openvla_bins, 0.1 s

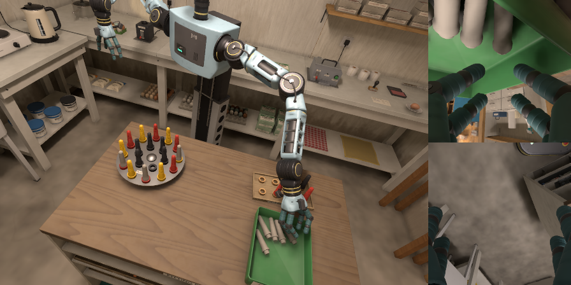R -526 -458 1170, -13 70 70, 76 53 -39, 112, tips 19 -66 131, 19 66 131, -19 66 131, -19 -66 131. L 291 308 813, 16 98 10, 92 -19 35, 28, tips 19 21 131, 19 -22 131, -19 -21 131, -19 21 131. Base. Camera 829, 13 -70 -70

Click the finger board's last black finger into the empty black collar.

128 128 128 128 128 128 255 128 128 128 128 128 128 128 128 128 128 128 128 133 117 128 133 128 131 63 128 128 128 128 128 128 128 128 128 128 128 128 128 128 128
